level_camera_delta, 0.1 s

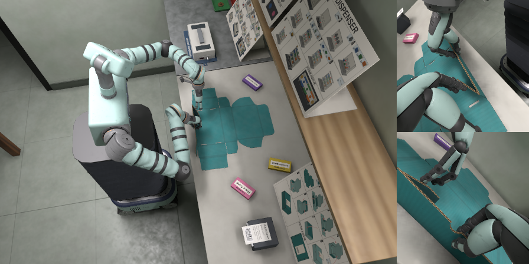R -81 1476 864, 0 100 0, 99 0 10, 0, tips 12 31 104, 18 40 105, 2 41 104. L -77 1438 1006, -16 93 34, -26 -37 89, 81, tips 13 11 103, 22 -79 107, 3 -89 105. Base. Camera 1526, -4 87 49, 100 4 0

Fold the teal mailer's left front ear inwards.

R500506500500500500500t506535479i497477486m503491495 L504474505501501499500t500500500i500499499m500500500
